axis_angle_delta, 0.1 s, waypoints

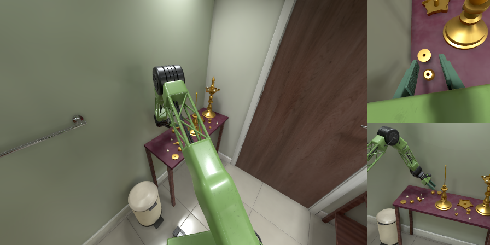R 1000 110 782, 53 -53 -66, -70 -71 0, 48. Base. Head -9 35. Camera 27 182 1504, 81 -12 -58, -15 -99 0

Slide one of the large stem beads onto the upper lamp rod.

position: 0.1 2.0 -2.6; rotation: 0.26 0.35 0.90 3.4
base: 0.0 0.0 0.0
head: 0.1 0.0
